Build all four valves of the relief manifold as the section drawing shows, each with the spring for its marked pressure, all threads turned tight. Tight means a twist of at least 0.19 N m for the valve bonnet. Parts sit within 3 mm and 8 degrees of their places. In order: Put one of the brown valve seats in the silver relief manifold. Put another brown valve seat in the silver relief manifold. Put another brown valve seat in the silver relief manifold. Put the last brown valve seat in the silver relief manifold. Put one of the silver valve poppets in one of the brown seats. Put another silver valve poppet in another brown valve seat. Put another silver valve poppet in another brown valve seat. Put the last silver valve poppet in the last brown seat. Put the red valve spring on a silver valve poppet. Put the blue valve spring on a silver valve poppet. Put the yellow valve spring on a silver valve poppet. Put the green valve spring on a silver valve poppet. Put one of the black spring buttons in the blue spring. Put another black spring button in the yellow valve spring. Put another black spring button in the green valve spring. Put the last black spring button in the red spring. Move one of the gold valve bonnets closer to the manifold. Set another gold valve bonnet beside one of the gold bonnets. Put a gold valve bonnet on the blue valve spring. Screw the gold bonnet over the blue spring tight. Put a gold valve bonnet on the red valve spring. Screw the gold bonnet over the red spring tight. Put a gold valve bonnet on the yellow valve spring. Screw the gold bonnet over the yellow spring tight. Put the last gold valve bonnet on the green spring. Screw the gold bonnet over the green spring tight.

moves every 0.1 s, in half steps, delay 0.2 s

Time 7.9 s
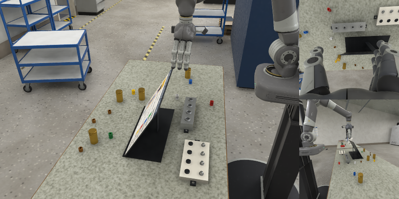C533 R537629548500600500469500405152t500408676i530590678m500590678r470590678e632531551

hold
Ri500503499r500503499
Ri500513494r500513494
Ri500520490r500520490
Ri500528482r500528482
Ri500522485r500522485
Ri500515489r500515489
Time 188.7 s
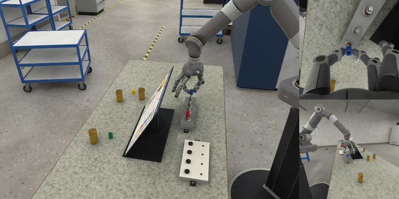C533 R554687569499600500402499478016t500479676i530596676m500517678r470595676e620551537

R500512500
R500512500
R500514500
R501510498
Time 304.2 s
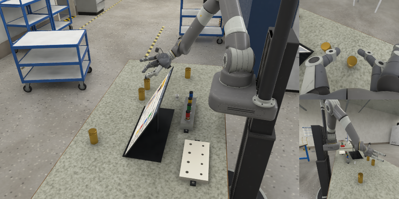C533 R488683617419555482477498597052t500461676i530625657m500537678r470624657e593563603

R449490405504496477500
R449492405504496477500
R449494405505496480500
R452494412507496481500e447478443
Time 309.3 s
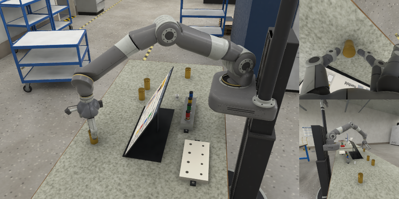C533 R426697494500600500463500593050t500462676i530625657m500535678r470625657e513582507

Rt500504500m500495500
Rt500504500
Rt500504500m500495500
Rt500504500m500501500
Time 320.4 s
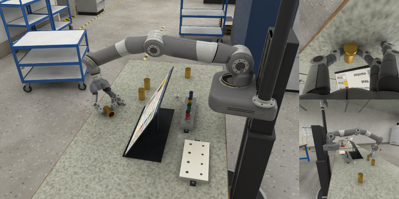C533 R433708556524592469580500560033t500473675i530599675m500530678r470596675e503610546

hold
R500494500
R500490500
R500484500
R500480500
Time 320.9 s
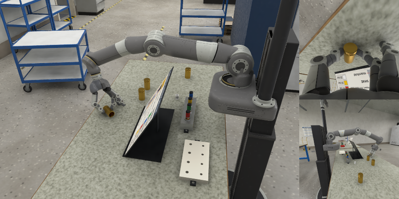C533 R433708556524592469580500560033t500473675i530596676m500530678r470594677e503609546

R500478500
R502478501
R500482500
R500488500
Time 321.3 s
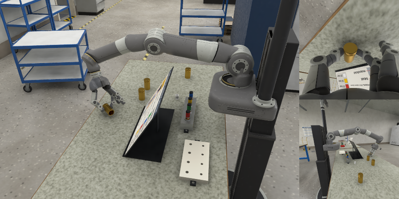C533 R433704556523592469580500560033t500473675i530595676m500530678r470594677e504607546

hold
hold
hold
R510490511505500503500
R523482520510500506500
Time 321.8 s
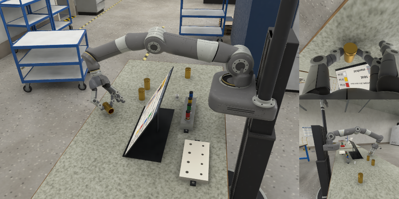C533 R433702556523592469580500560033t500473675i530595676m500530678r470594677e504606546

R535470532514498511500
R545464543518496513500
R555458553523494516500
R562454557526492520500
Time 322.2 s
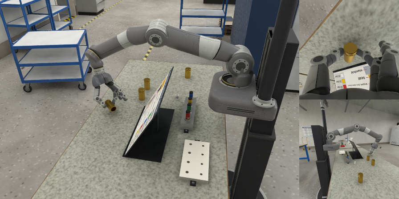C533 R437699561519595475580500560033t500473675i530595676m500530678r470594677e507593543

R568452561527490521500
R573454562527490521500
R575456563527490521500
R575458563526488522500
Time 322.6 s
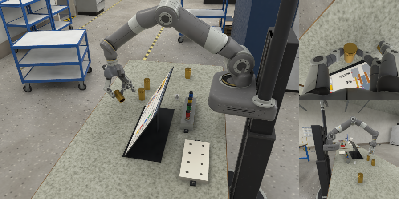C533 R450690574505600493576501565033t500473675i530595676m500530678r470594677e519569537

R575464563526488522500
R576468564526488522500
R576474561524488523500
R572480559522490522500
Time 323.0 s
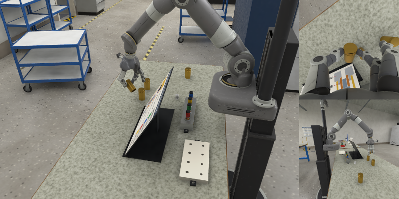C533 R466682588486598512570501571033t500473675i530595676m500530678r470594677e536550534

R562486553518490520500
R542492539512492514500
R529498526508496510500
R523500520508498507500
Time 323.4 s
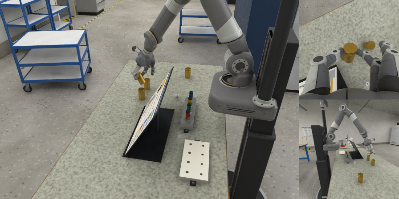C533 R479678600470592525564501577033t500473675i530595676m500530678r470594677e552540542

R523498520508498507500
R525496521507496509500
R525498521505496508500
R525500524507496509500
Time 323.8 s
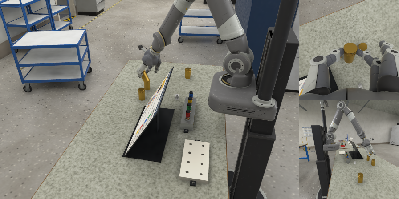C533 R486678607461587531561500579033t500473675i530595676m500530678r470594677e560538550

R524502523506496510500e539502548
R525502524506496510500e535504544
R525504524506496510500e532506540
R525504524506496510500e530508536
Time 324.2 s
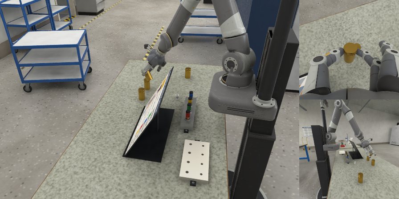C533 R491678612454582533559500581033t500473675i530595676m500530678r470594677e568538560

R525504524507496511500e528510535
R540512542511494516500e530520552
R560524563516490524500e537536580
R567536572518488529500e546558606
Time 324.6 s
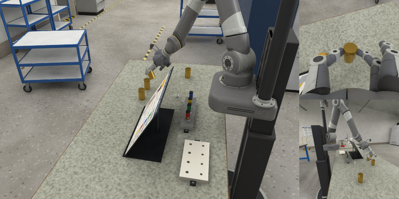C533 R496679617448578535556500583033t500473675i530595676m500530678r470594677e575539568

R564546568517490531500e557578620
R553548557514492527500e565588615
R539546539512494523500e560586596
R525536524509498517500
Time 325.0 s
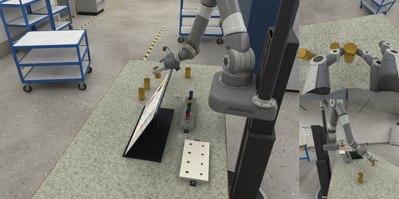C533 R509686633430560540549500587033t500474675i530595676m500530678r470594677e584551589

R512528512506500510500
R502516504504500505500
R502510501502502504500
R503504499
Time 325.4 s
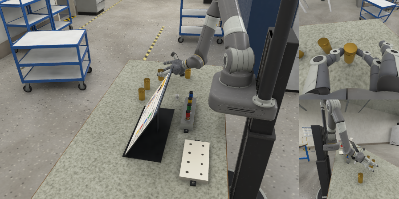C533 R514693639422548541547500588033t500474675i530595676m500530678r470594677e593566605

hold
hold
R500510500505500503500
R501520498508500507500
